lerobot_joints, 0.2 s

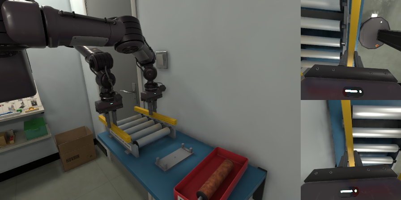R joints 87 10 -110 50 -72 11 45, 606 -111 101, -1 0 -100, -100 3 1, 18. L joints 95 -2 -115 93 -64 4 87, 385 -64 102, -1 0 -100, -99 13 1, 18. Torso joints 870. Base. Camera 45 -689 423, 66 69 -30, 71 -70 -7
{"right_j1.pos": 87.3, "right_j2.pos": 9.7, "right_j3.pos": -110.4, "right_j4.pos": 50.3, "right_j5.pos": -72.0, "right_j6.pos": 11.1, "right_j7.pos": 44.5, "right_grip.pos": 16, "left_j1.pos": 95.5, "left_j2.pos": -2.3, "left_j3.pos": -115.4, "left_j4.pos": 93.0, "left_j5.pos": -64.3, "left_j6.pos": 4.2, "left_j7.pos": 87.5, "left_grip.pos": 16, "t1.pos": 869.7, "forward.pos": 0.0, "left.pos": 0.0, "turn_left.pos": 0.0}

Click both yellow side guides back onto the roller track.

{"right_j1.pos": 86.1, "right_j2.pos": 6.4, "right_j3.pos": -111.0, "right_j4.pos": 43.1, "right_j5.pos": -72.3, "right_j6.pos": 12.2, "right_j7.pos": 46.1, "right_grip.pos": 0, "left_j1.pos": 94.6, "left_j2.pos": -5.8, "left_j3.pos": -116.0, "left_j4.pos": 86.1, "left_j5.pos": -63.8, "left_j6.pos": 6.1, "left_j7.pos": 84.8, "left_grip.pos": 0, "t1.pos": 868.9, "forward.pos": 0.1, "left.pos": 0.0, "turn_left.pos": 0.0}
